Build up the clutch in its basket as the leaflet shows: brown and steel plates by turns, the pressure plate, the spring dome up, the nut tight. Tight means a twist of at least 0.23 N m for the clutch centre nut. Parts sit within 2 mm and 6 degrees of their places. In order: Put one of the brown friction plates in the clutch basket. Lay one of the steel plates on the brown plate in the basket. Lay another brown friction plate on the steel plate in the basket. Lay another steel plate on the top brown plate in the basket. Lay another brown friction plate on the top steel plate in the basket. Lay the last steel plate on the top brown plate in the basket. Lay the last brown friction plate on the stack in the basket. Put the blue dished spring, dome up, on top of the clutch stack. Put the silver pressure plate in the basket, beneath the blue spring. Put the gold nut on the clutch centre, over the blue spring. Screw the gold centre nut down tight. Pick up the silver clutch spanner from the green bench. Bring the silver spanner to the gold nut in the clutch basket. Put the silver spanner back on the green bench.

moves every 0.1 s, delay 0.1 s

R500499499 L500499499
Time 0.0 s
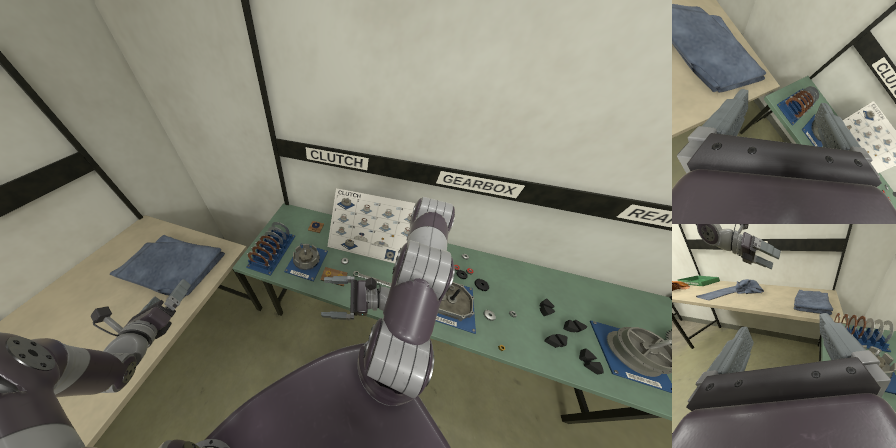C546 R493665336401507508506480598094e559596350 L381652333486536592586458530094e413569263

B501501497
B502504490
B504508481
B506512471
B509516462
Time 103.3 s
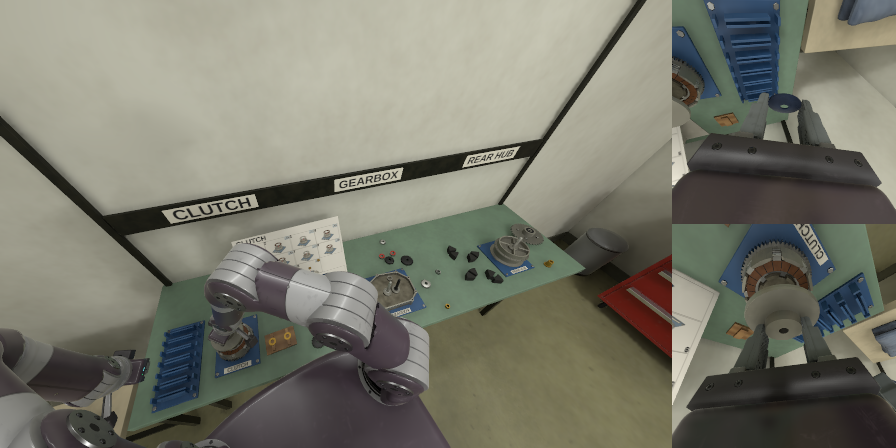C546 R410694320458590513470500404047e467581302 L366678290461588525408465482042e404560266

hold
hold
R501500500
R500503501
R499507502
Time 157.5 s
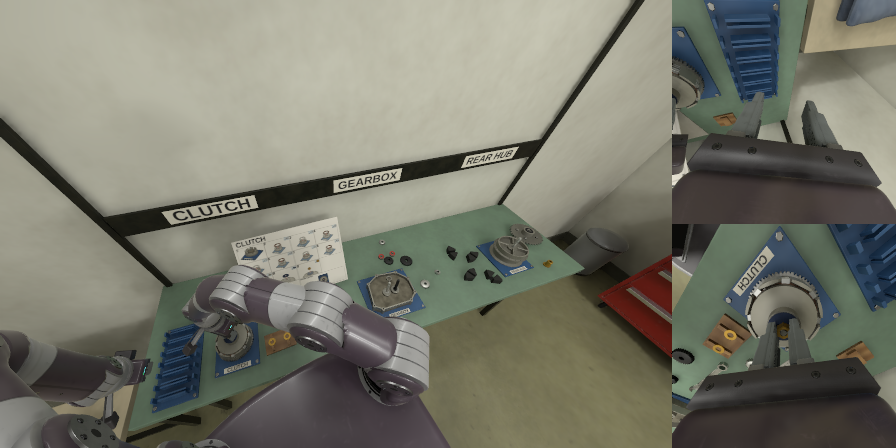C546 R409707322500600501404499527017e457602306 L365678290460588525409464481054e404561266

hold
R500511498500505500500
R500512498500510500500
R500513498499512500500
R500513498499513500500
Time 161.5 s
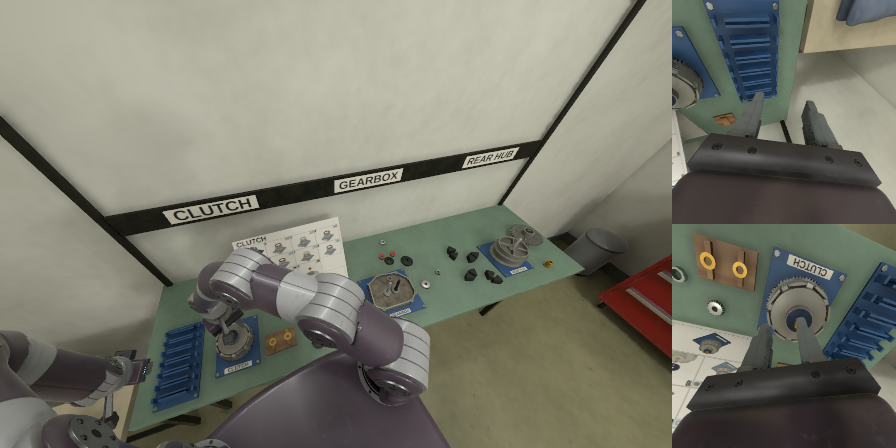C546 R419698324499600500431500428036e463590307 L366678290460588525409464481054e405561266

R541499513500482500500
R542499513500482500500
R543501514500481500500
R544503514500481500500
R546505514500482499500
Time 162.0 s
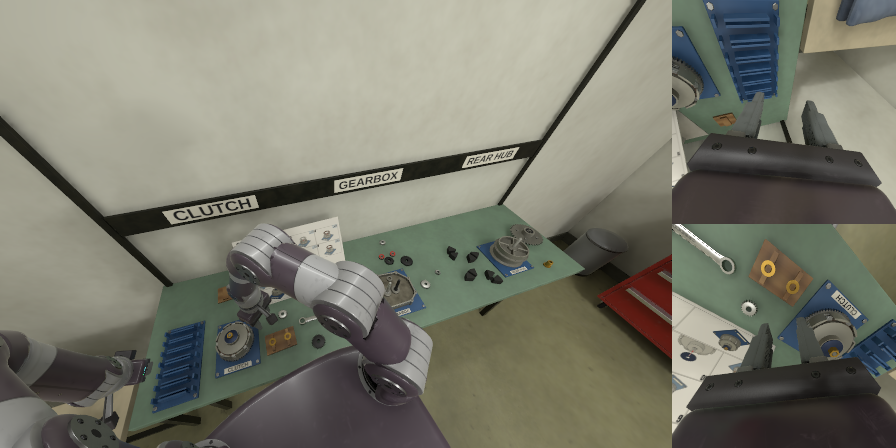C546 R441698332499600500460499408036e471581313 L365678290460588525409464481054e405561266

R547507514500482499500
R548508515500482500500
R549508515500482500500
R551508515500482500500
R550509516501483500500
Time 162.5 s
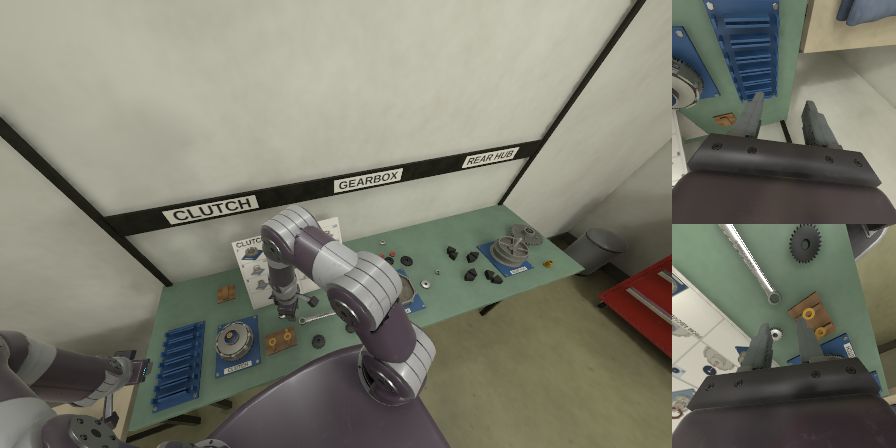C546 R466703339499600500493499400036e482579323 L365678290460588525409464481054e405561266

R550512516501484500500
R548517515500485499500
R544520513500485499500
R535519511500488500500
R525514508500492500500
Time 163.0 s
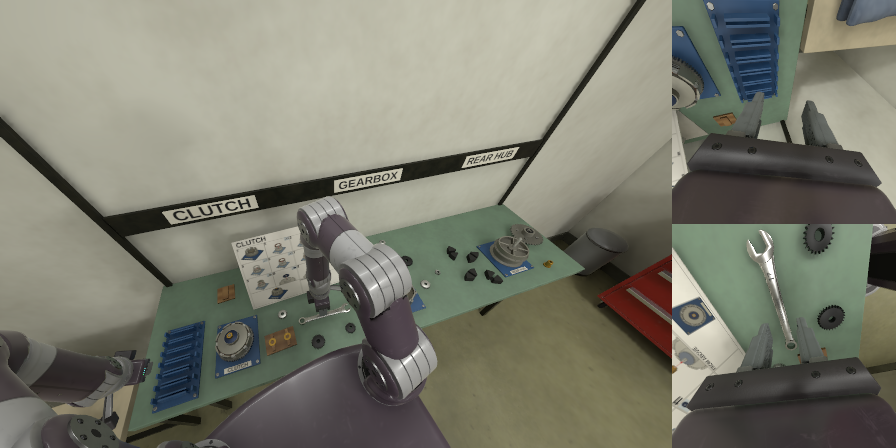C546 R491711347500600500522500402036e495584336 L365678290460588525409464481054e405561265

R513507505500496500500
Re497501515
Re494499513
Re493499513
Re498500505
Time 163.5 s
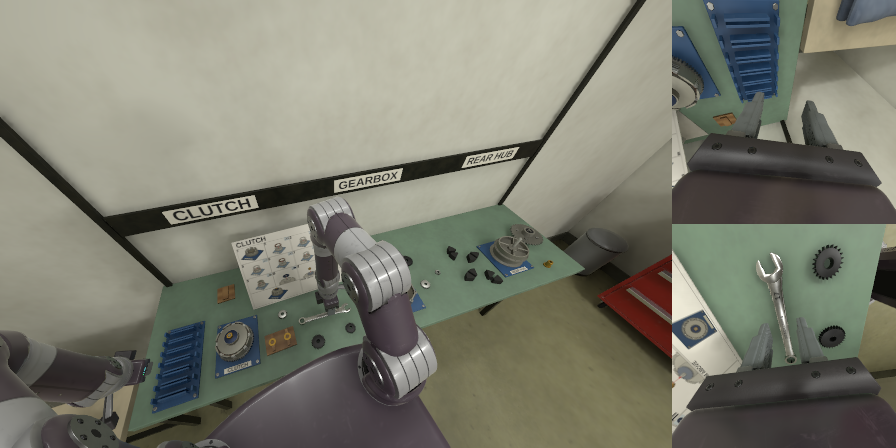C546 R496714349500600500527500404036e500587340 L365678290460588525409464481054e405561265

hold
R501501500
R502506501
R503513502e499513509
R504521503e497521515 Le499499502
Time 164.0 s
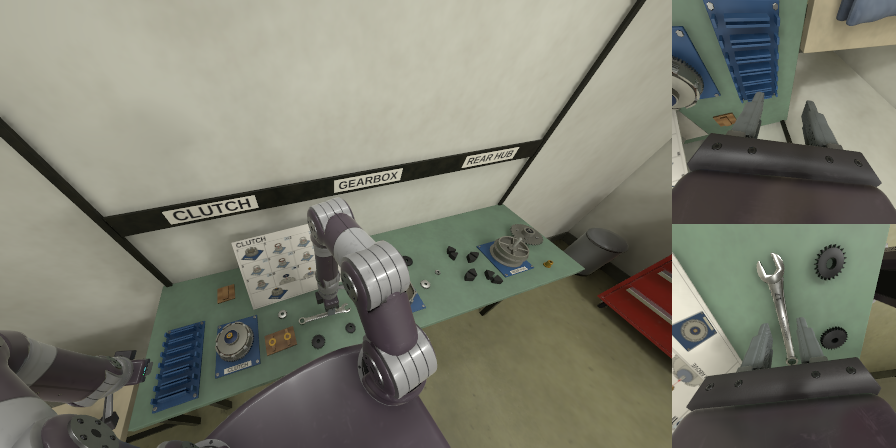C546 R496716349500600500527500404036e499589341 L365678290460588525409464481054e405561266

R504526504e498526514
R503524503501499500500
R502519501
R501512500
R501508499
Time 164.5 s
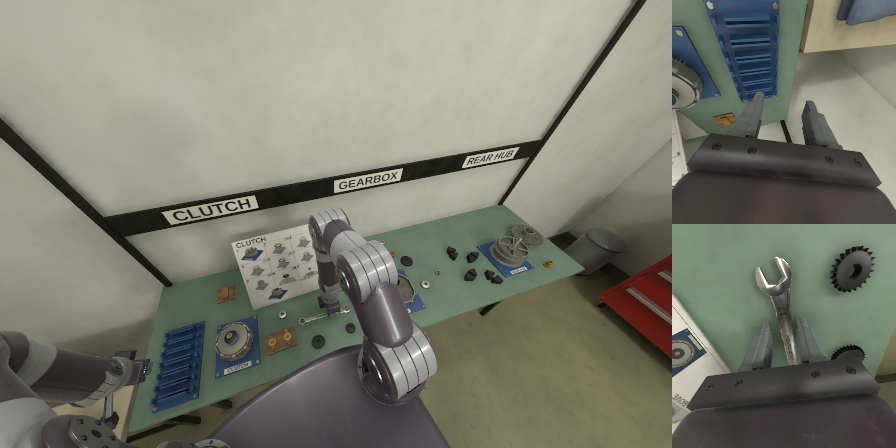C546 R497728351500600500528500404036e499600346 L365678290460588525409464481054e405561265

hold
hold
R501499499500500501464
hold
R501499499500500500500
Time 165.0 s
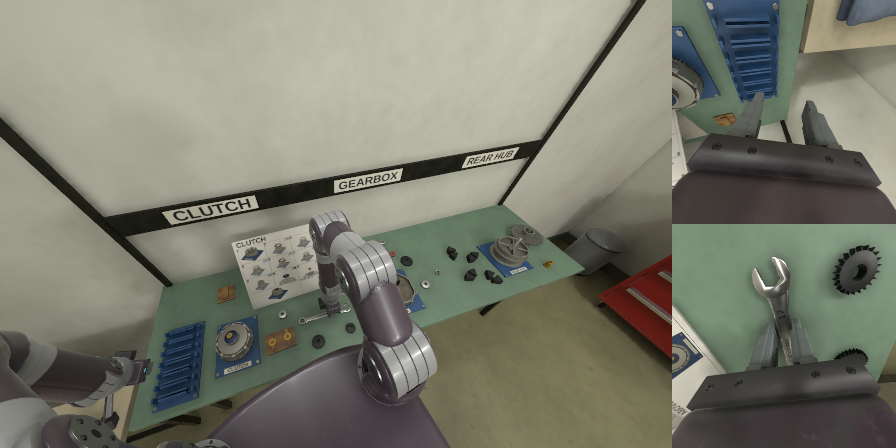C546 R497730351499600500528500404019e499603347 L365678290460588525409464481054e405561265

hold
hold
hold
R500494500 Le505502497
R500487499
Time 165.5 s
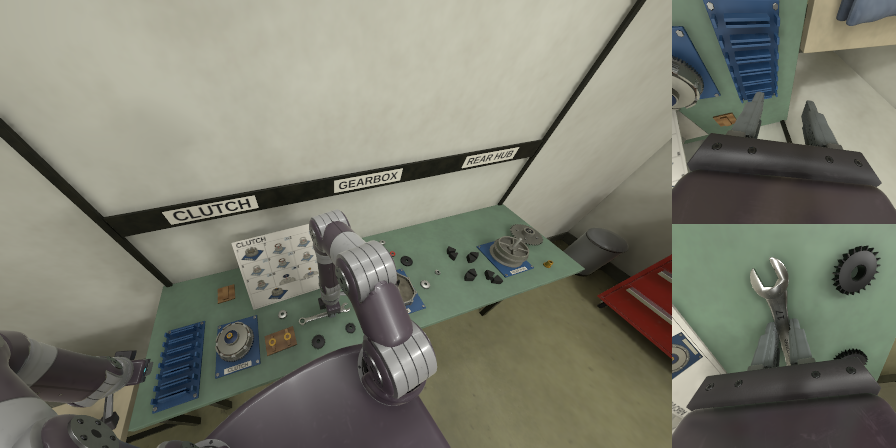C546 R497729351500600500528500404019e499603347 L365678290460588525409464481054e405561265

R498479497500498500500
R494472494500495500500
R486470488500489500500
R479469483500484500500
R476470480500482500500e486473469 Le499500500
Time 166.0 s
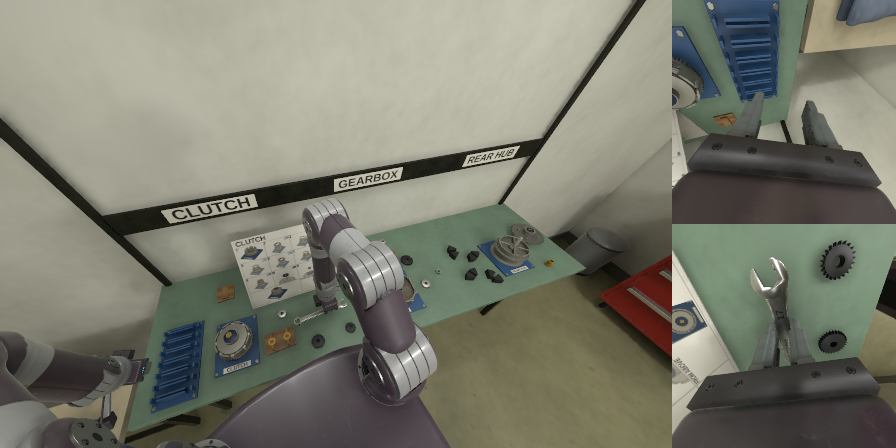C546 R492715347500600501539501408019e497590342 L365677290460588525409464481054e406560264

R475471478499481500500e490476465 Le498500500
R474477478499480500500
R473484479499481500500
R471490480500481500500
R470494479500481501500
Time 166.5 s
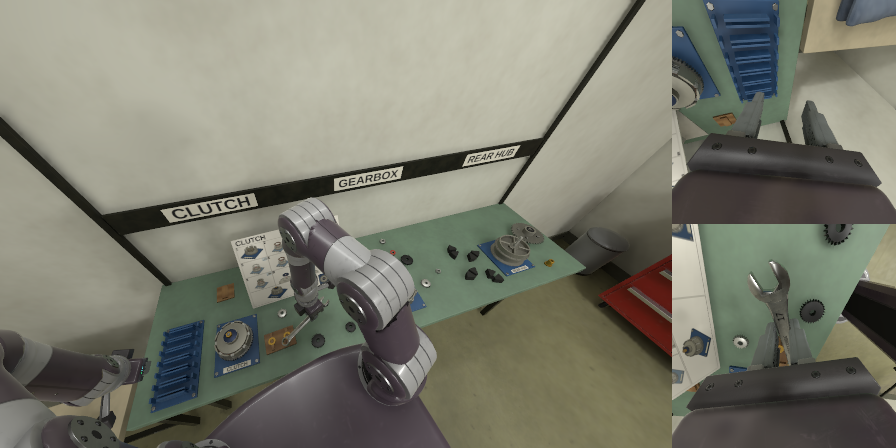C546 R478702336500600500568500427019e489577326 L365676290460588525409464481054e406559265

R468495478500480501500
R468495478500480501500
R467494477499481500500
R466494477499481500500
R465495476499481501500
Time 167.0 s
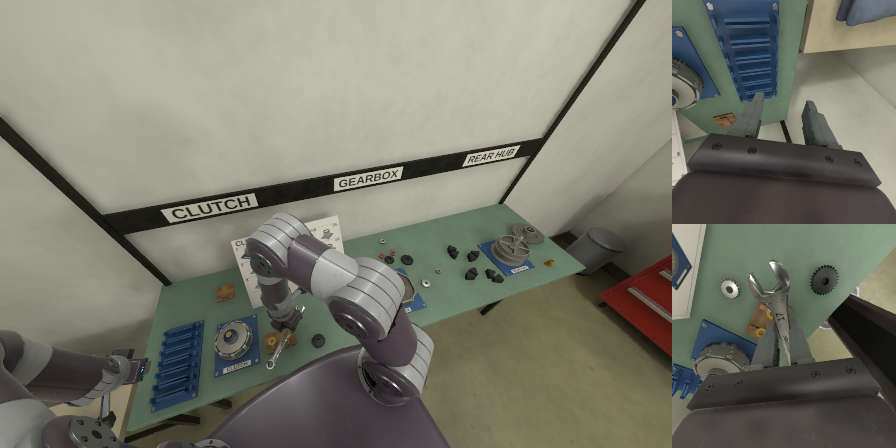C546 R460700325501600500589500455019e479576314 L365676290460588525409464481054e406559265

R464495475500481501500
R463494474500481501500
R463494474499482501500
R462496475499483501500
R461499476499483501500
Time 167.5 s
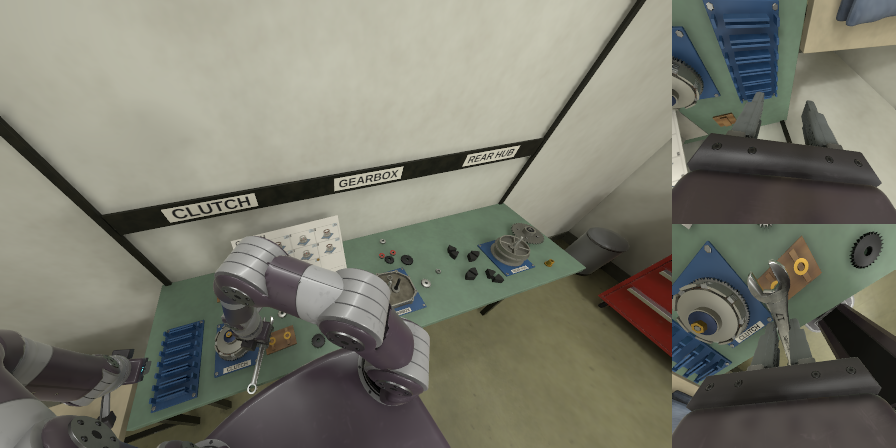C546 R440697311500600500599500488019e471577302 L365676290460588525409464481054e406559265

R460500476500484501500
R461501477500486501500
R465503481499488501500
R471506486499490501500
R482511494
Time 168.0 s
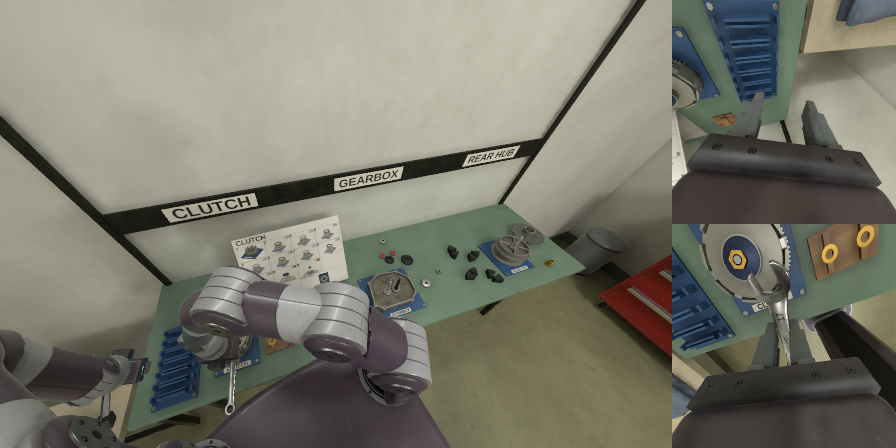C546 R419699300500600500599500516019e461586293 L366676290460588525409464481054e406559265

R492514502
R497512504
R499507503500501500500
hold
hold
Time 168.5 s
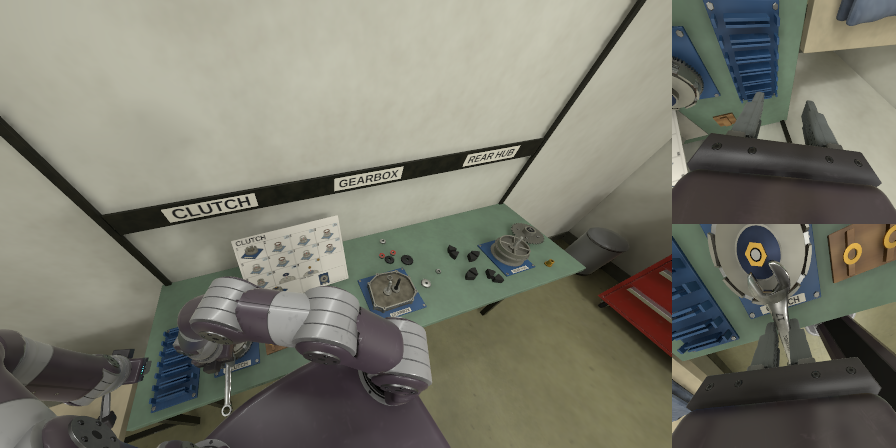C546 R416704301500600500599500516019e459592293 L366676290460588525409464481054e406559265

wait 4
R502499500
hold
hold
R502499499
hold
hold
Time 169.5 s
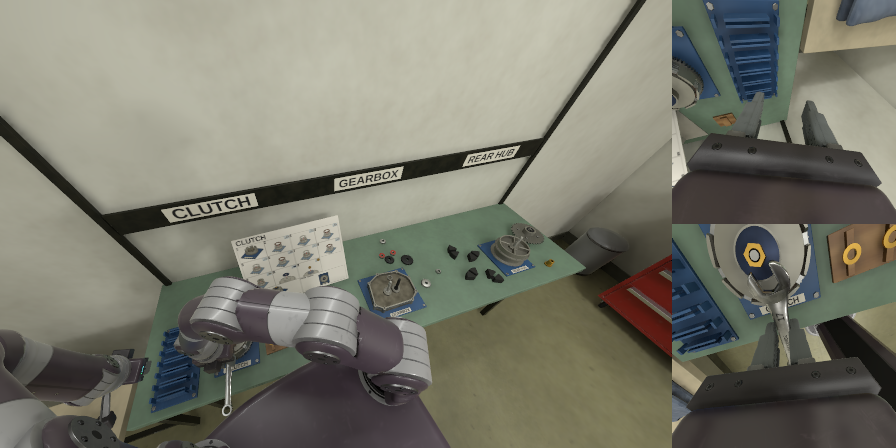C546 R417704301500600500599500516019e459592293 L366676290460588525409464481054e406559265

R501498500498500500500
R501498500495500499500
R500498499490501498500
R499498499487501498500
R500498499486501498500
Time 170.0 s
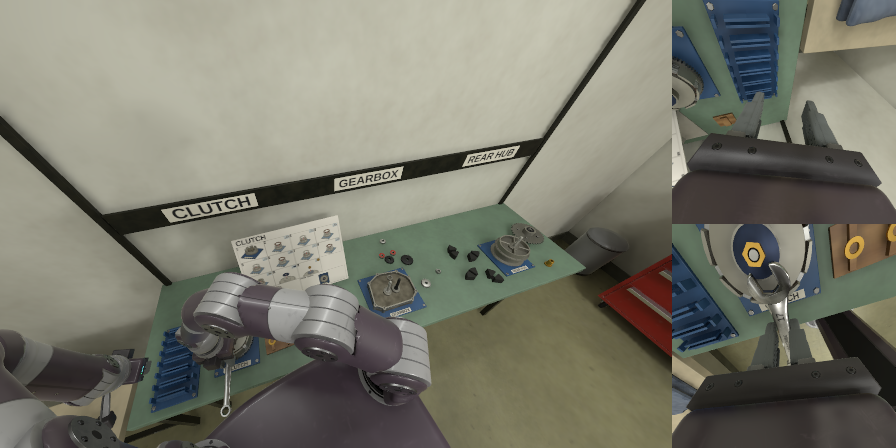C546 R416704301503599487599499515019e459594298 L366676290460588525409464481054e406559265

R499497499486502498500
R499497498489501499500
R501498498492500499500
R501498499
hold
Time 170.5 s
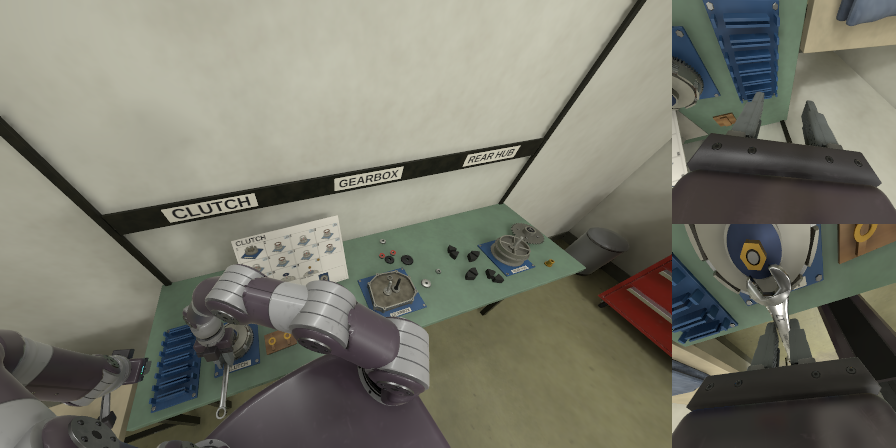C546 R416703300505595470599499514019e459598303 L366676290460588525409464481054e406559265

hold
hold
R502499500498500500500
R503500501496500500500
R503500502495499500500
R502500503494499500500
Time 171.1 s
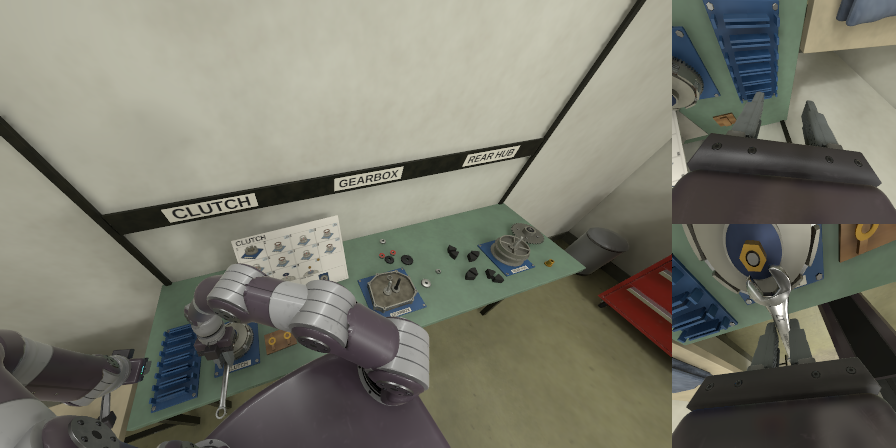C546 R416703300505595468599500514019e459598305 L366676290460588525409464481054e406559265

R500500504
R499500505
R498500508
R496499510
R498500507
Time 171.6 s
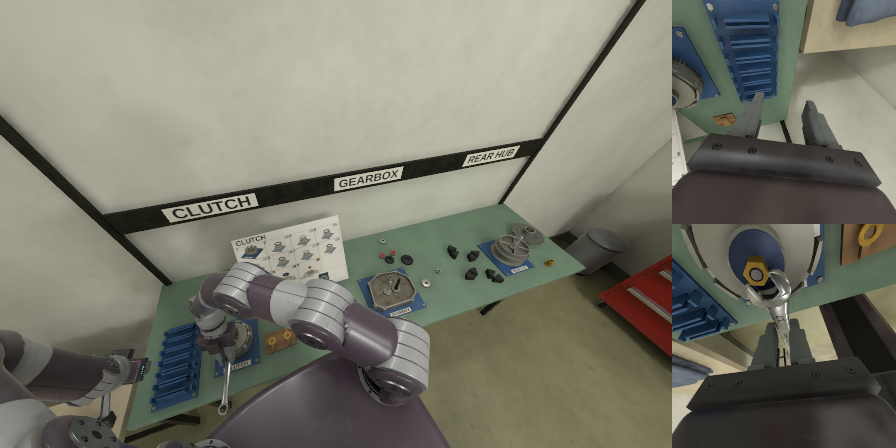C546 R415704303506593463599500515019e459602308 L366676290460588525409464481054e406559266

R499500505
hold
hold
hold
hold
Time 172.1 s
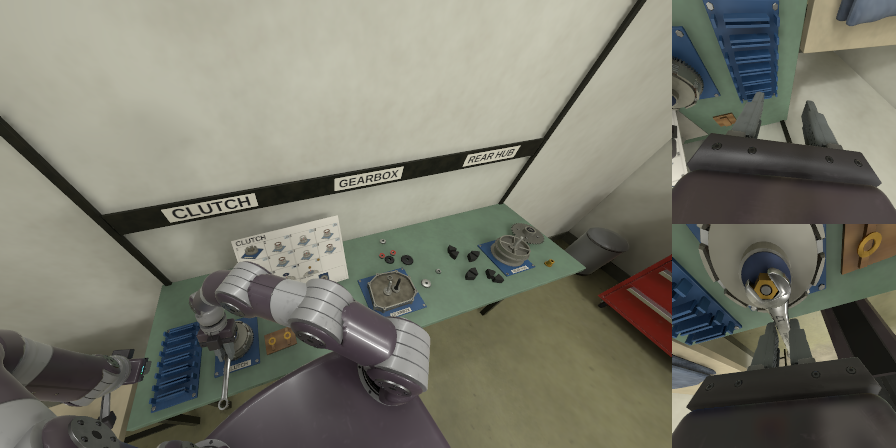C546 R414704305505593463599500515019e459603309 L366676290460588525409464481054e406559265

R498499500500507499500
R494500500500514499500
R492499500500517500500
R490499500500518501500
R488499500501518501500
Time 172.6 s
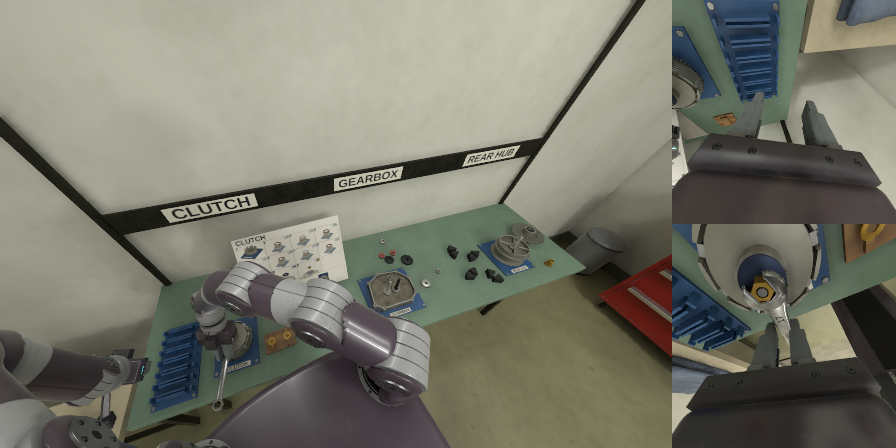C546 R412705305500593462600499497019e458603309 L365676290460588525409464481054e406559265

R488499501501518501500
R488499502500518501500
R488499503500518501500
R488499503501518501500
R487498505501518502500
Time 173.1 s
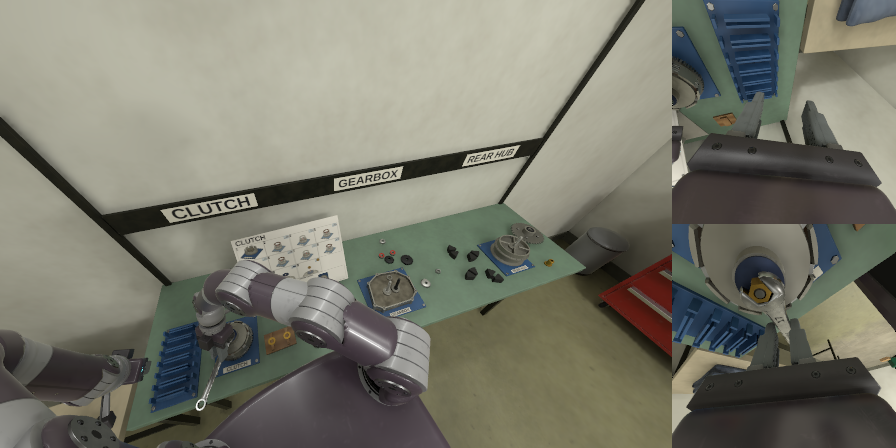C546 R407705305490593464594497467020e458602309 L365676290460588525409464481054e405559265

R486498506501518503500
R486498507502516503500
R490498506502510502500
hold
hold
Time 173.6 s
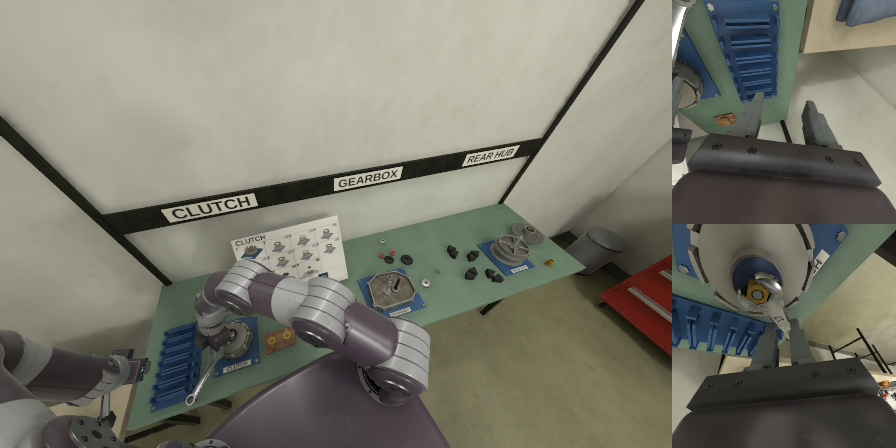C546 R404705307482593467584497446020e459601309 L365676290460588525409464481054e405559266

R497498503501497503500
R500498502501491503500
R503498501501487502500
R505498499501486502500
R505498496501490502500
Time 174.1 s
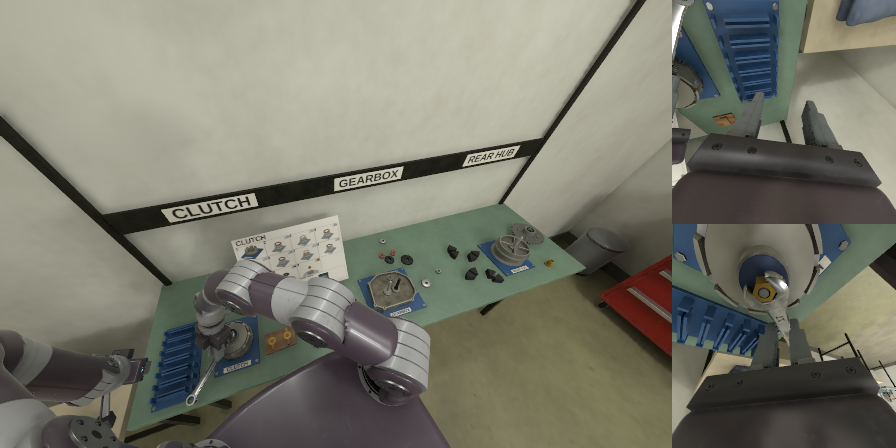C546 R406705306486593465592499461019e460602309 L366676290460588525409464481054e406559265

R503497494
R501497490
R501498487
R501498487
R502498489
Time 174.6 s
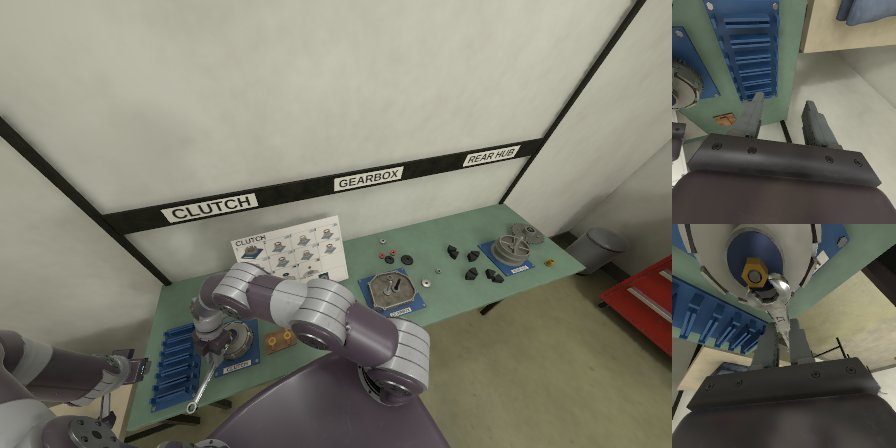C546 R406704301487593465593500464019e459601307 L366676290460588525409464481054e406559265

R508494493500501500500
R517490497500503500500
R528485499500505500500
R536482500500507500500
R540483502500508500500
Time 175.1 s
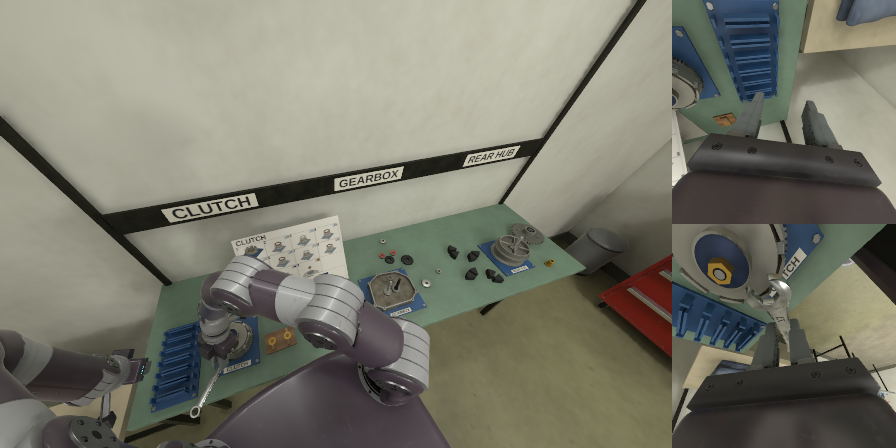C546 R414700299484593466591501459019e462593305 L366676290460588525409464481054e406559265

R542486505499509500500
R544491512499510499500
R546496519500511499500
R547498522500511499500
R548499523500512500500
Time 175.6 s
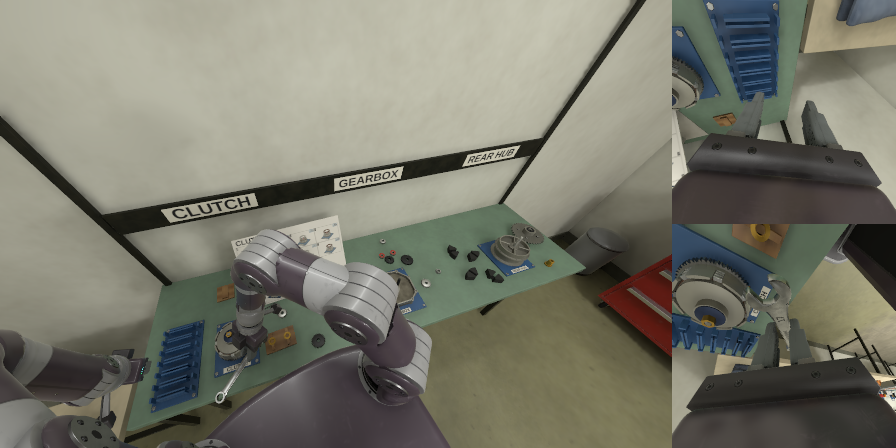C546 R436695305478593470582501442019e475580308 L365676290460588525409464481054e406559265

R547500522500512500500
R547500523500512499500
R545500525500513499500
R543502529500514499500
R540504533501514499500e526501522
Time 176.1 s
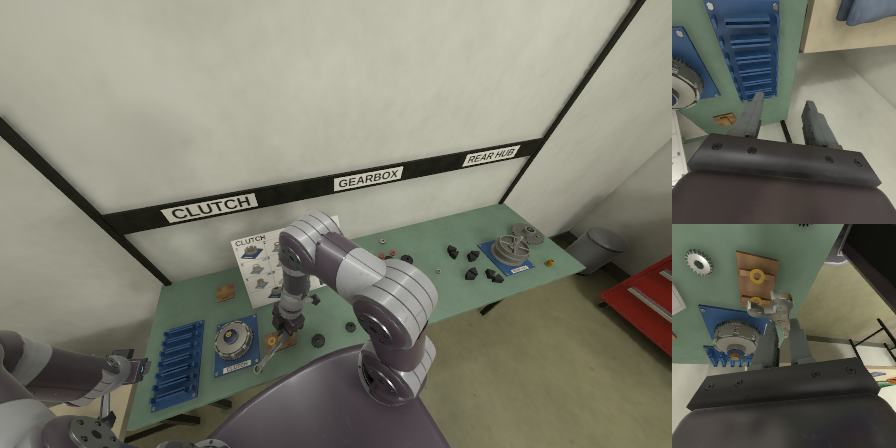C546 R461695318471593475566500425019e492576316 L365676290460588525409464481054e406559265

R538505536501515499500
R536506537501516498500
R536506537501516498500
R536505537501515499500
R535505536501515499500
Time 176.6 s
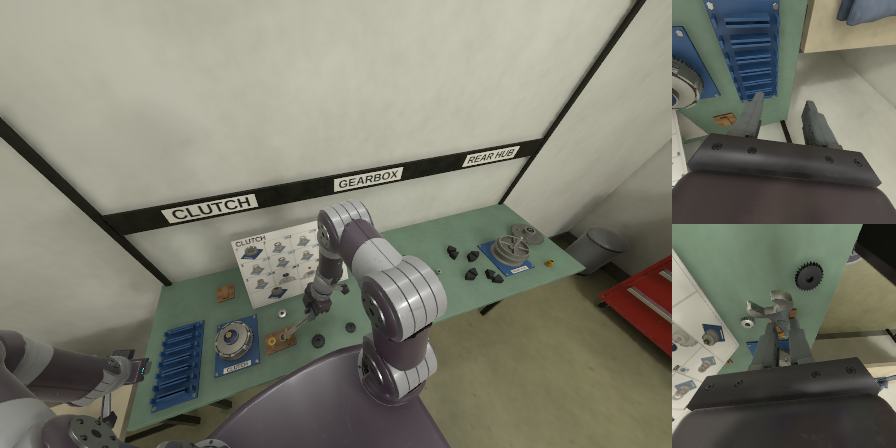C546 R481699337468593484543500410019e506578327 L365677290460588525409464481054e405560265

R529505530501512499500
R521503522501509499500
R511501512500505499500
hold
hold
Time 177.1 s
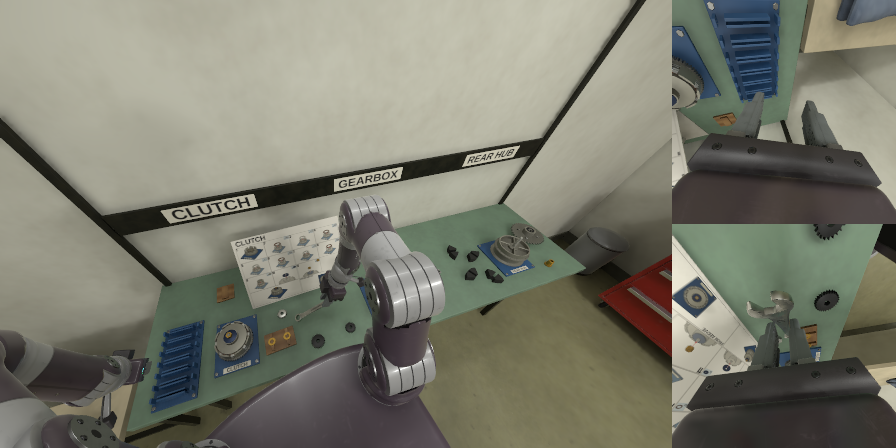C546 R492701349467594490527500404019e516581334 L365677290460588525409464481054e405560265

hold
hold
hold
R500499499
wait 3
R501506499501500499500
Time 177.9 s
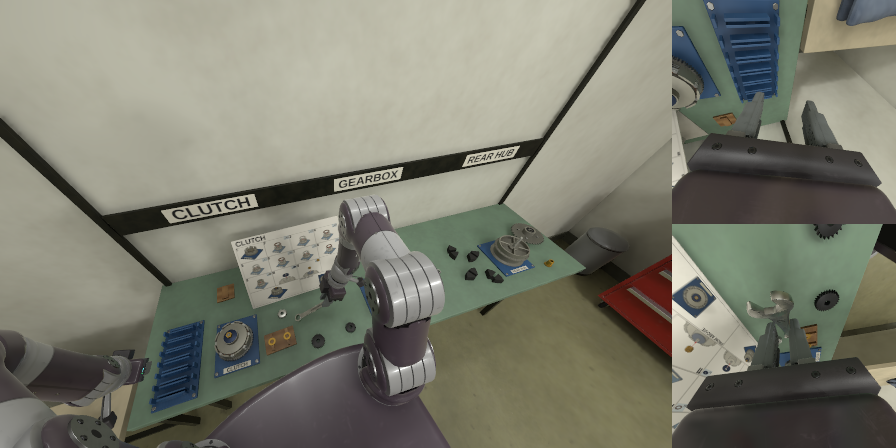C546 R492701349467594490527500404019e516581334 L365677290460588525409464481054e405560265

R502514500501500497500
R503518501501500497500
R504520501502500497500
R507520501
R509519501
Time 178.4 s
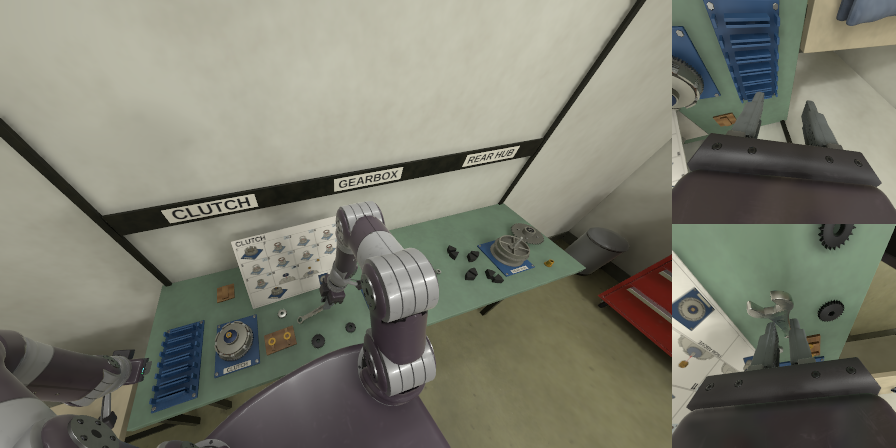C546 R493709349471595492527500404019e514587336 L365677290460588525409464481054e405560265

R509519501e506520500 Le499500500
R507520502e505521499 Le498500501
R506519501e503520500 Le498500501
R505517501
R504515500
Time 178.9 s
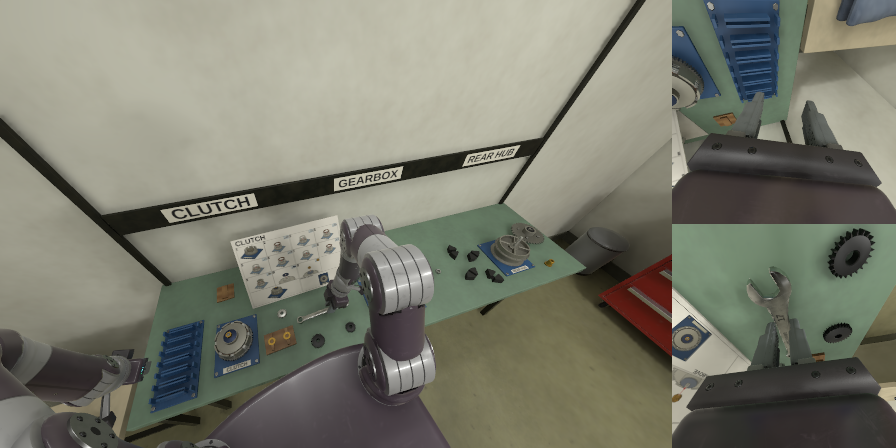C546 R496719351471595492527500404019e517597337 L365676290460588525409464481054e405559265

R502513500
R501510500
R501507499
R501503499
R501502499500500500519
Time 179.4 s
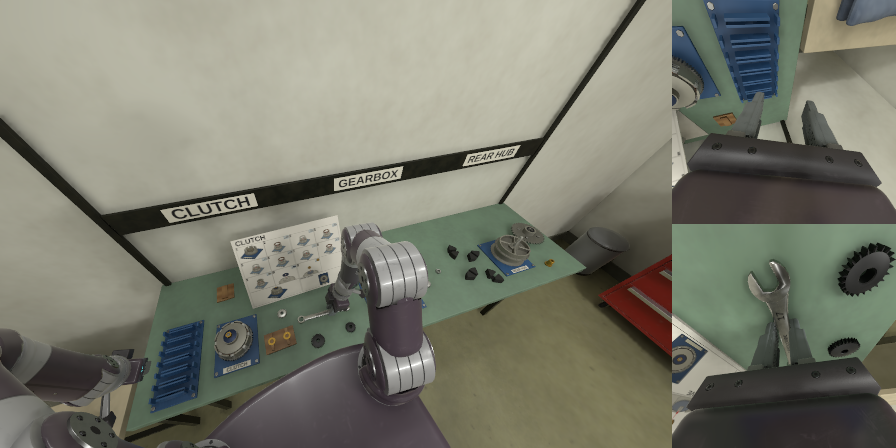C546 R497726351471596493527501404019e518604338 L365676290460588525409464481054e405559266

hold
hold
hold
hold
hold
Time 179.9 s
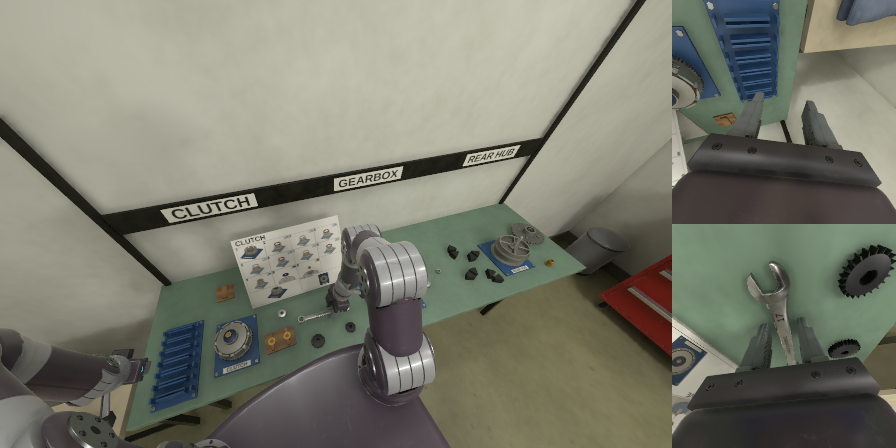C546 R497726351471596493527501404038e518604338 L365676290460588525409464481054e405559265

hold
R500494499
R500487499
R501478499500500499500
R502471498501500498513
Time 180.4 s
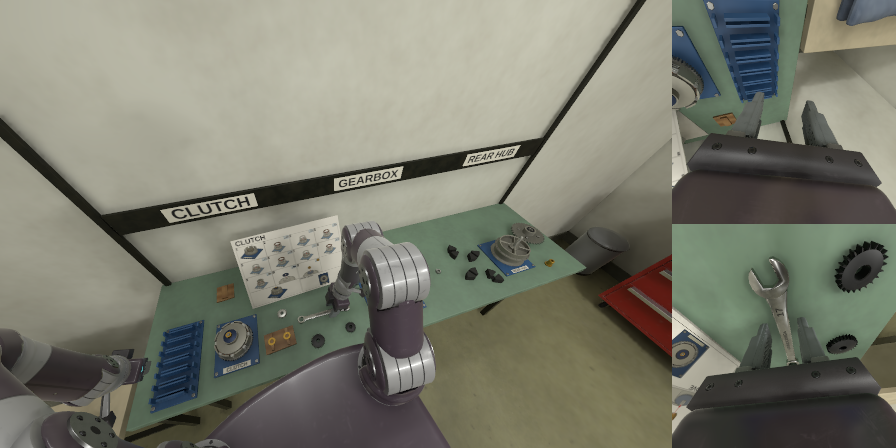C546 R497723351472596493527501404038e518602337 L365676290460588525409464481054e405559265

R504464496504500495500e499483497 Le503501498
R506458495508501491522e494457475
R507453493511501488500e491450469 Le502500498
R508454492511501488500
R508463493508501490500
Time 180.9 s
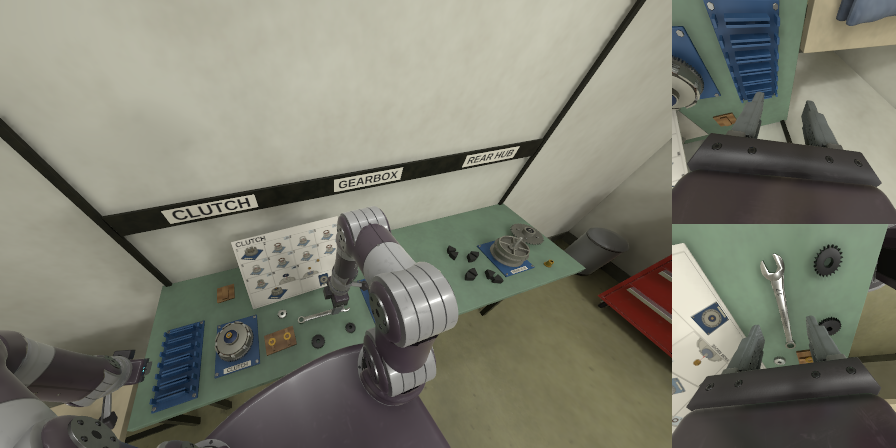C546 R500700349487599507526511404060e514577325 L365677290460588525409464481054e406560265

R506474496506501493500
R503487498503501496500
hold
hold
hold
